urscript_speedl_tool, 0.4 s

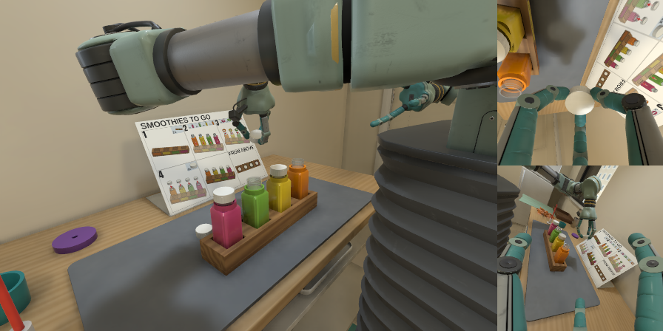R 399 57 705, -95 8 -30, -30 -1 95, 142, tips 0 -82 147, 71 41 147, -71 41 147. L 16 125 652, 0 89 46, -100 -4 8, 34, tips 0 25 146, 22 -13 146, -21 -12 146. Base. Camera 346, -2 31 95, 100 5 0

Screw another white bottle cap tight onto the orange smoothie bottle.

speedl(in_tool([0.000, 0.000, 0.000, 0.00, 0.00, 0.00]), a=5) # right
rq_move(0) # right
set_thumb([0.000, 0.000, 0.000]) # right
set_index([0.000, 0.000, 0.000]) # right
set_middle([0.000, 0.000, 0.000]) # right
speedl(in_tool([0.085, -0.170, -0.020, -0.26, 0.87, -1.15]), a=5) # left
rq_move(220) # left
set_thumb([0.000, 0.000, 0.000]) # left
set_index([0.000, 0.000, 0.000]) # left
set_middle([0.000, 0.000, 0.000]) # left
set_base([0.000, 0.000, 0.000])
